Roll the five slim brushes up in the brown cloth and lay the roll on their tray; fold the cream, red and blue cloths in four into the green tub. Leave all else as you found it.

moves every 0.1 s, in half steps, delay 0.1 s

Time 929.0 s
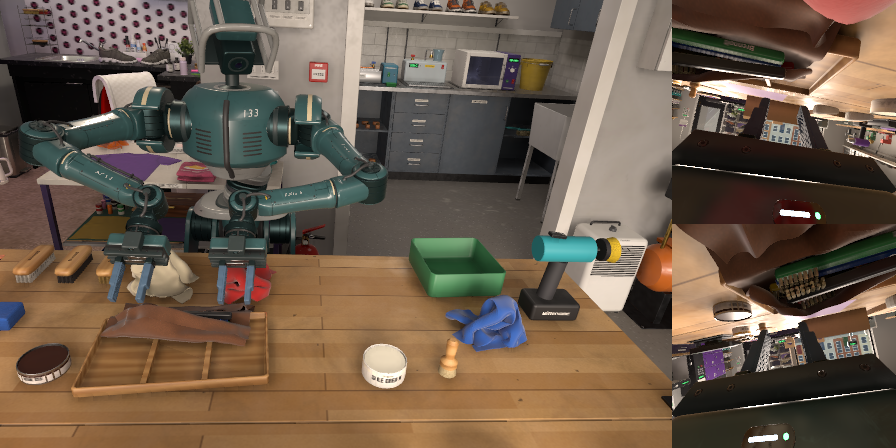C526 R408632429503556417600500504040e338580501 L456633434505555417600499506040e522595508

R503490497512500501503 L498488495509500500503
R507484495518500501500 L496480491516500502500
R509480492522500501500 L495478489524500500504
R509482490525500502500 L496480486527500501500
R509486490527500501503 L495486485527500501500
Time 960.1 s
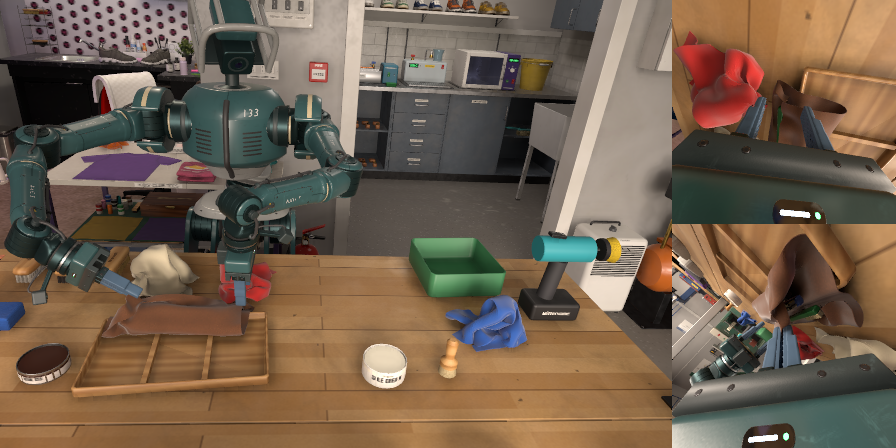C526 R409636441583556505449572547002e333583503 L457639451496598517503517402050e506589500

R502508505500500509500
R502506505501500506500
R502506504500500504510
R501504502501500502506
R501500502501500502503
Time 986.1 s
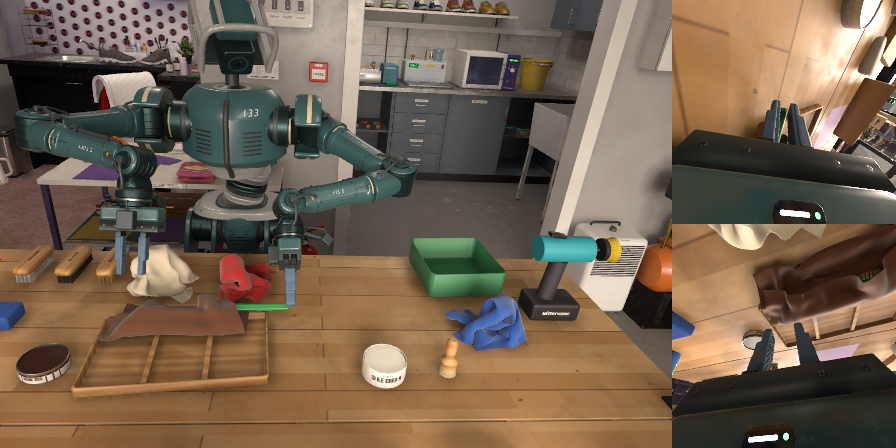C526 R405626444501591458600500503029e337573501 L482643447510574434507433426012e541596522

L487504499
L495500498
hold
L502494499499502503500
L503492501500504504500
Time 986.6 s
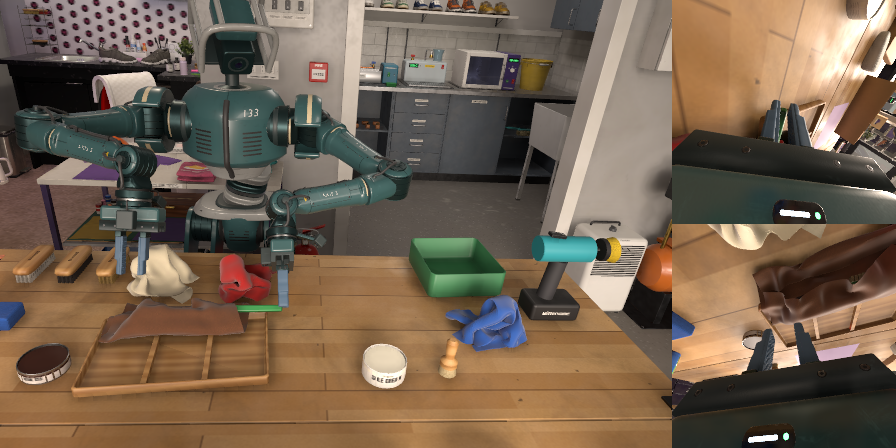C526 R405626444501591458600500503029e337573501 L479643446510574434507433426012e538597520

L504492500500504504500
L504492500
hold
hold
hold
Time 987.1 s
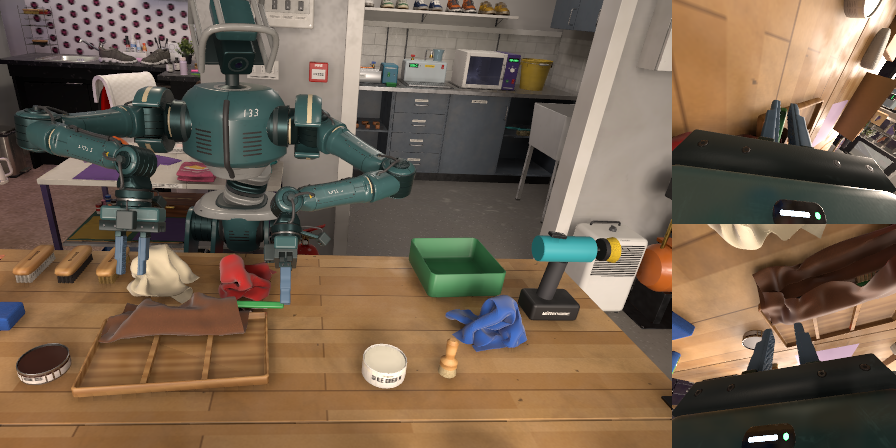C526 R405626444501591458600500503029e337573501 L479641447506574434507433426012e540596522

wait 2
L494502501
L489502500
L487502501501498497500
L485502500
L480504500501498497500
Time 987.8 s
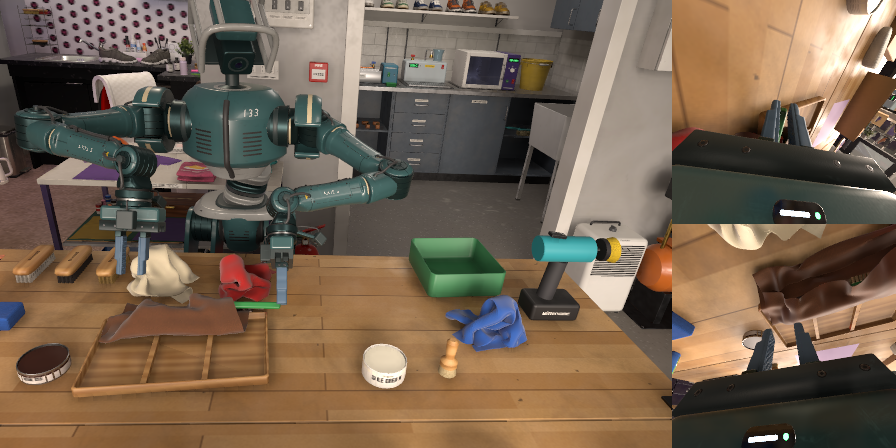C526 R405626444501591458600500503029e337573501 L477642447508575434507433426012e539596520

L478506501
L478506501502498499500
L480504500504498498500
L482504499
L487502499504500500500
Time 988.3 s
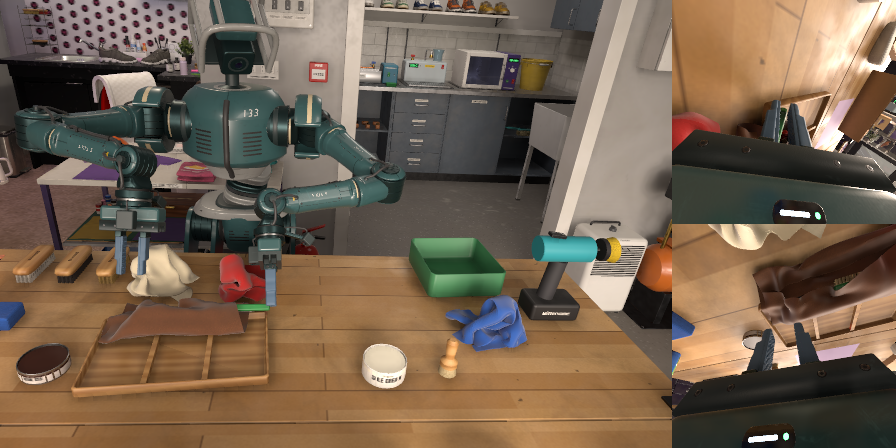C526 R405626444501591458600500503029e337573501 L472643446510576436508435425012e534598516

hold
L500496500502502504500
L503494501502502504500
L503494501502504505500
L502494499
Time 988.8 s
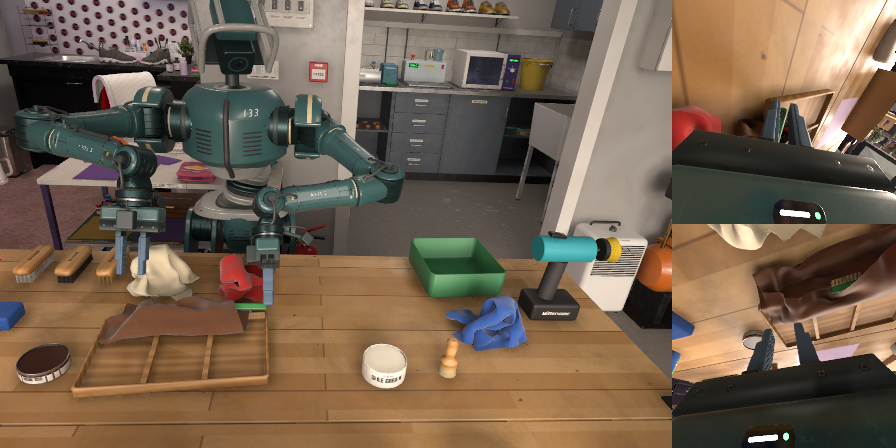C526 R405626444501591458600500503029e337573501 L471643447508578438508437423012e533598515

L503496501503502503500
L496498502507500501500
L491502500508498499500
L485504500510498498500
L482502499510498498500
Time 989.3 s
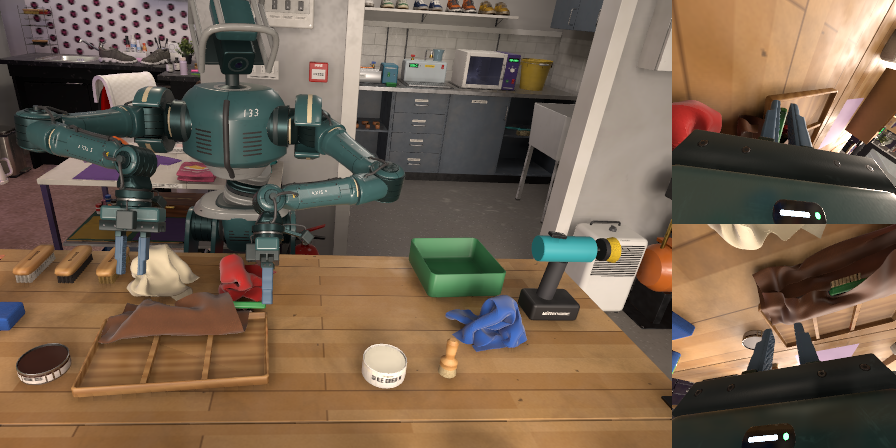C526 R405626444501591458600500503029e337573501 L470642447507581442508441419012e533597515

L482502499508498499500
L482502499506498499500
L482502499506500499500
L482502499506500499500
L486504497506498499500
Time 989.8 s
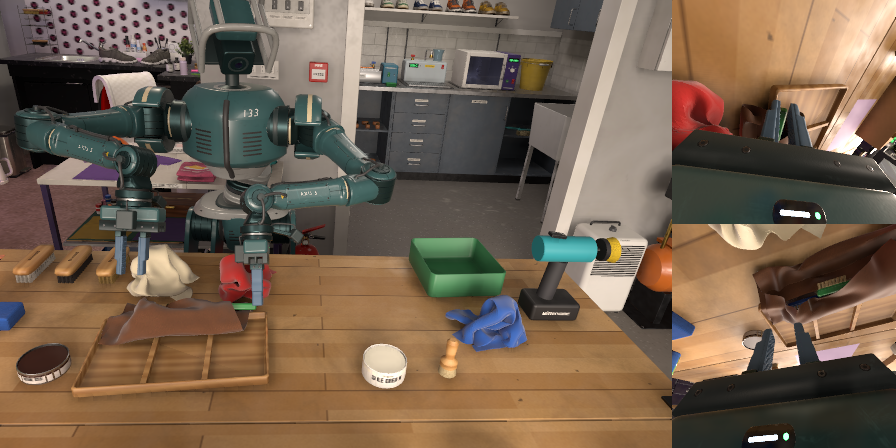C526 R405626444501591458600500503029e337573501 L465643446508585448508448415012e527597511

L488502499504500500500
L496500500505500502500
L501498502509502505500
L503498501509502505500e504490500
L503500501509502505500
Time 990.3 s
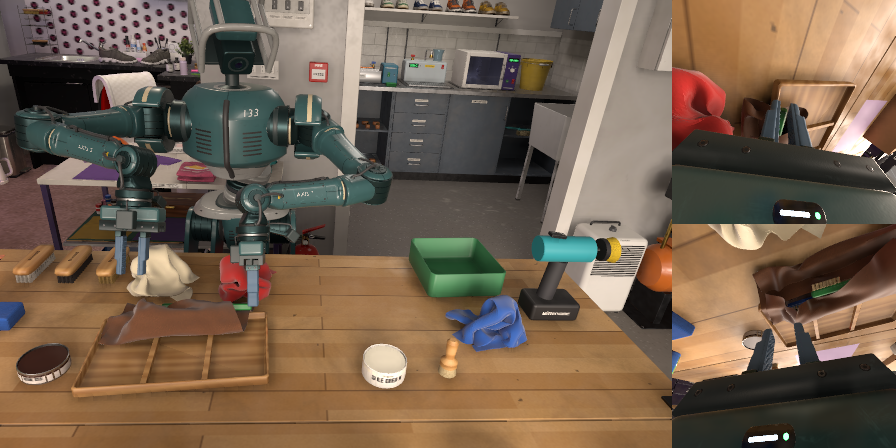C526 R405626444501591458600500503029e337573501 L463643446506588454509453412012e525596509

L497502499511502504500
L491502500513500501500
L486504497513500501500
L481506497513500501500
L482506499512500501500
